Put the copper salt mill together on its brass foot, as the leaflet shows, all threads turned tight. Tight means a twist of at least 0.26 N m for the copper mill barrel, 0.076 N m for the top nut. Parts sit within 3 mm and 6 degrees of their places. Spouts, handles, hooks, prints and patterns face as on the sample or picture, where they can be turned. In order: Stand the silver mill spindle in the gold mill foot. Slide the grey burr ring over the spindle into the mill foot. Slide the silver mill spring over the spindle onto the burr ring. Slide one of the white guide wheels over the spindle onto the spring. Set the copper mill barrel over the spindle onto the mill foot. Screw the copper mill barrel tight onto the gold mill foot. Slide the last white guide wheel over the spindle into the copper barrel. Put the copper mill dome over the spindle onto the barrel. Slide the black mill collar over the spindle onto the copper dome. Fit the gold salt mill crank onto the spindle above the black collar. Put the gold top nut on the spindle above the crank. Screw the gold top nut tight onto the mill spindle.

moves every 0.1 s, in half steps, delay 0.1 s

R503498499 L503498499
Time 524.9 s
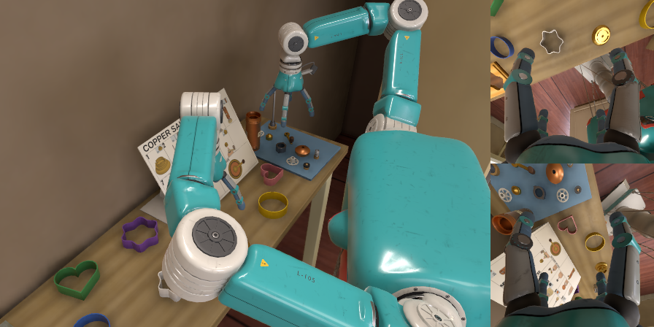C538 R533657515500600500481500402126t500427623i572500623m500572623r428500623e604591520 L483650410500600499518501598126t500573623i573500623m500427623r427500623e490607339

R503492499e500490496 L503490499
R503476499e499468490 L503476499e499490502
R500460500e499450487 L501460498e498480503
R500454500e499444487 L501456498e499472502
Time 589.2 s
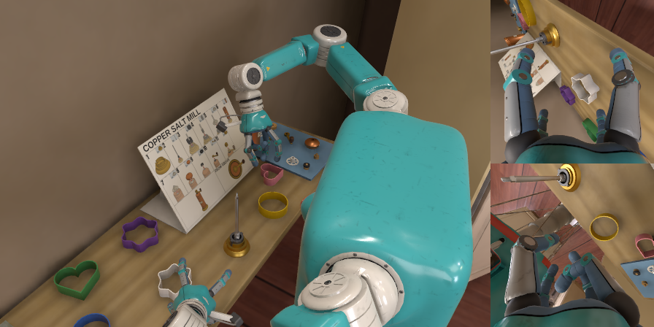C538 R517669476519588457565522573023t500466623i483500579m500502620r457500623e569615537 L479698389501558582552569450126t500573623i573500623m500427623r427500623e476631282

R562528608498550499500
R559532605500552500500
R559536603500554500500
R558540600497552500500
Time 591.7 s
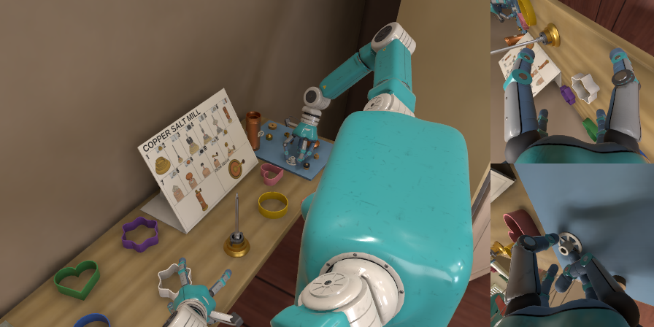C538 R548715532474587458596523488021t500466623i483500579m500500619r457500623e607614536 L479698389501558582552569450126t500573623i573500623m500427623r427500623e476631282

Rm500506502
Rm500507502
Rt500508500m500499498
Rm500493494
hold
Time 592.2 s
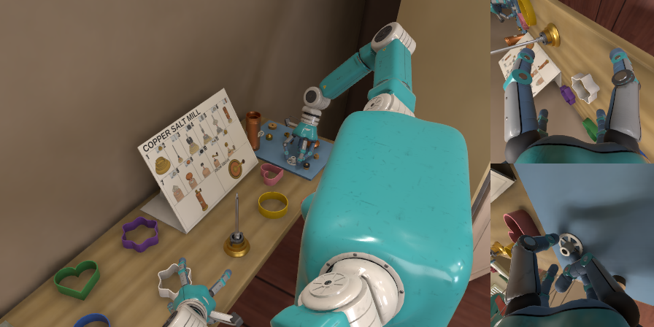C538 R548715532474587458596523488022t500467623i483500579m500503619r457500623e607614536 L479698389501558582552569450126t500573623i573500623m500427623r427500623e476631282

hold
Rt500502500m500497497
Rt500504500m500497497
Rt500506499m500496496
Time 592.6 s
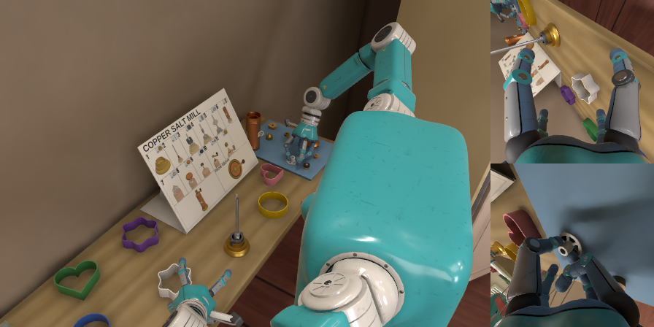C538 R548715532474587458596523488012t500472623i483500579m500497614r457500623e607614536 L479698389501558582552569450126t500573623i573500623m500427623r427500623e476631282

Rt500507498m500496496
Rt500508497
Rt500508496
hold
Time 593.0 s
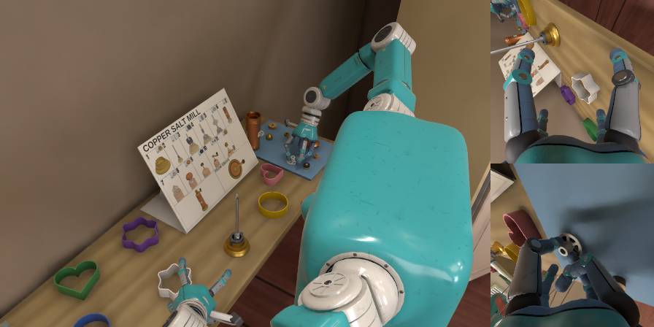C538 R548715532474587458596523488011t500474623i483500579m500498614r457500623e607614536 L479698389501558582552569450126t500573623i573500623m500427623r427500623e476631282

hold
hold
R500482500
R500462497500496500500
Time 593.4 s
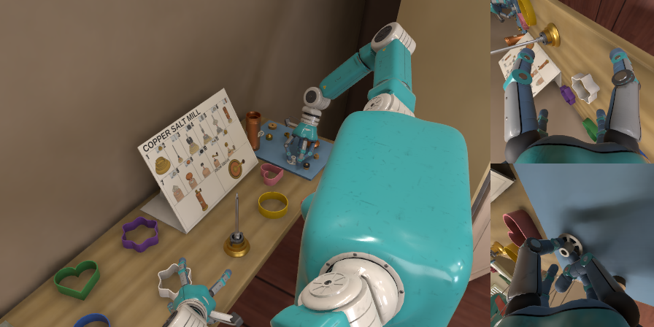C538 R548715532474587458596523488011t500475622i483500579m500499614r457500623e607614536 L479698389501558582552569450126t500573623i573500623m500427623r427500623e476631282

R495434486500486500500
R486414472500476500500
R474404451500464500500
R462404430500454500500
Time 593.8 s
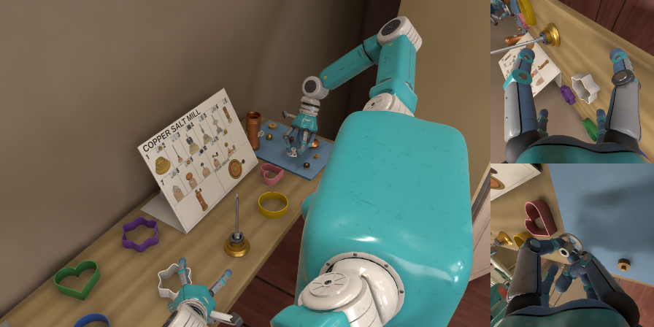C538 R545700528479587455597523500011t500475622i483500579m500499614r457500623e610607533 L479698389501558582552569450126t500573623i573500623m500427623r427500623e476631282

R453412418500448500500
R449422410498442499500e451512519
R444430404498438499500e425516524
R440436399500436500500e405524524
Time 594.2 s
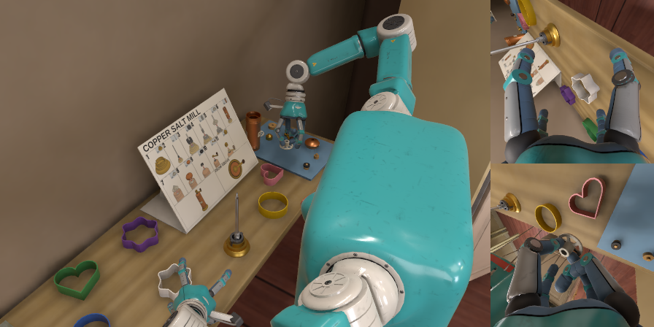C538 R537684512496587451591523534011t500475622i483500579m500499614r457500623e605608535 L479698389501558582552569450126t500573623i573500623m500427623r427500623e476631282

R440444396500434500500e380532518
R439448393500434500500e361528507
R436452391500434500500e346520491
R436456388500436500500e338514470
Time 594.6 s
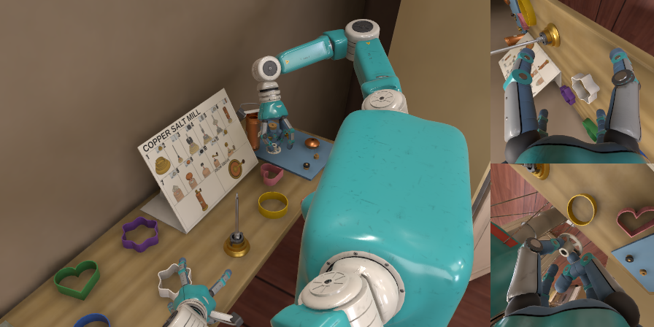C538 R522670487523587457560522577011t500475622i483500579m500499614r457500623e571614538 L479698389501558581552569450126t500573623i573500623m500427623r427500623e476631282

R435462385498438499500e335512448
R437466384498442499500e345508431
R438472382499448502500e356504412
R439480383499454502500e373500399
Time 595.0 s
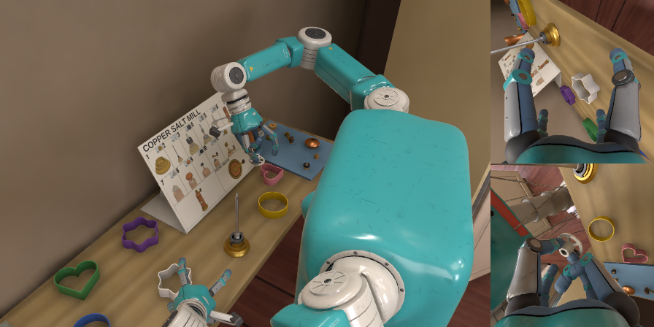C538 R508663463540587471520523595011t500475622i483500579m500499614r457500623e538616523 L479698389501558581552569450126t500573623i573500623m500427623r427500623e476631282

R450492399500466500500e401500405
R462504423500476500500
R479516457499488502500
R495520484499496502500
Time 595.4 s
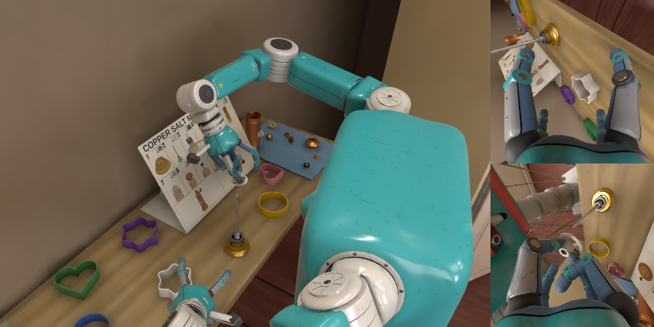C538 R498662443546587481497523597011t500475622i483500579m500499614r457500623e522617507 L479698389501558582552569450126t500573623i573500623m500427623r427500623e476631282

R501516498
R501510498
R501504498500500500500
hold
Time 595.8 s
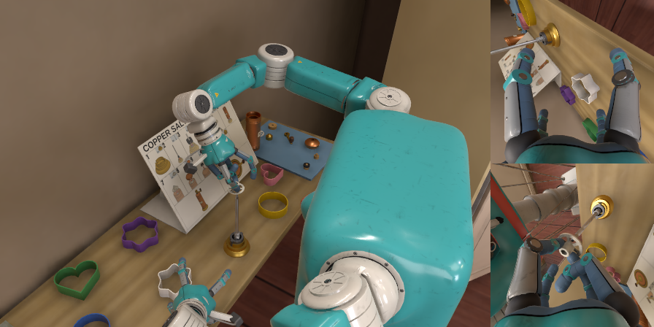C538 R498666442546587481496523597011t500475622i483500579m500499614r457500623e521618507 L479698389501558582552569450126t500573623i573500623m500427623r427500623e476631282

hold
hold
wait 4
R504506498
R507512498
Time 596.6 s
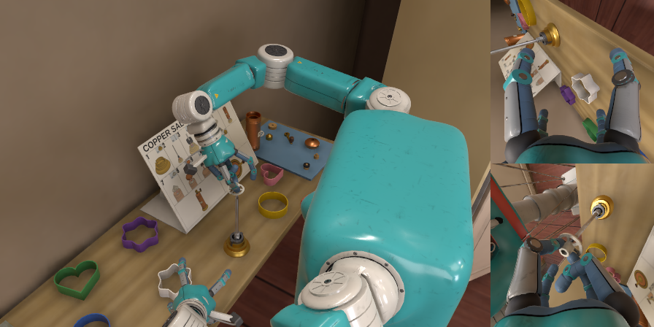C538 R498666442546587481496523597011t500475622i483500579m500499614r457500623e521619507 L479698389501558582552569450126t500573623i573500623m500427623r427500623e476631282

R506512499
R503512500
R501524498
R501540498
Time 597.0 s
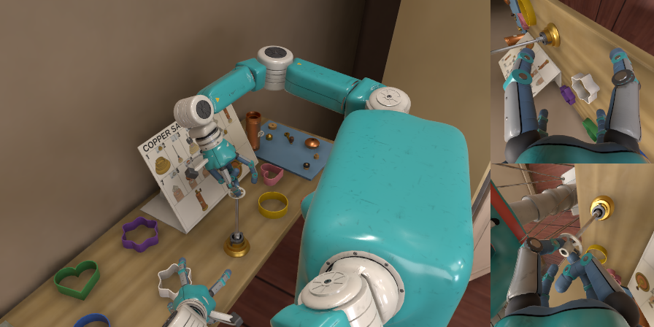C538 R498669442546587481496523597011t500475622i483500579m500499614r457500623e521620507 L479698389501558582552569450126t500573623i573500623m500427623r427500623e476631282

R502560501
R502578501
R500588500
R501586498
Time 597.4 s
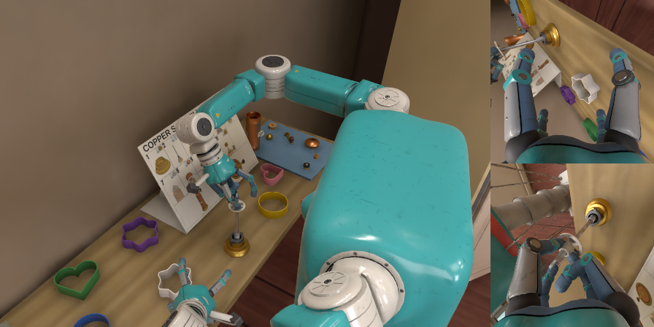C538 R498682442546587481496523597011t500475622i483500579m500499614r457500623e521627507 L479698389501558582552569450126t500573623i573500623m500427623r427500623e476631282

R501576498
R502562501
R502542501
R500524500
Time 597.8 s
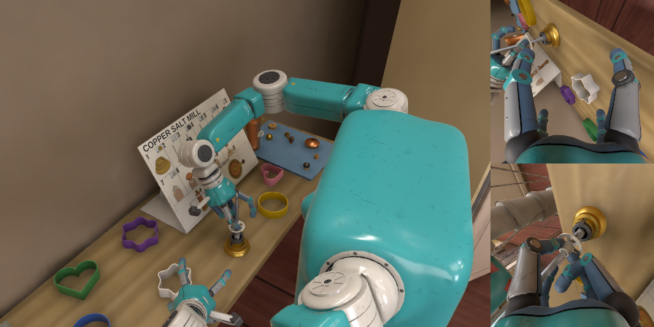C538 R498701442546587481496523597011t500475622i483500579m500499614r457500623e521638505 L479698389501558582552569450126t500573623i573500623m500427623r427500623e476631282

R501510498
hold
hold
hold
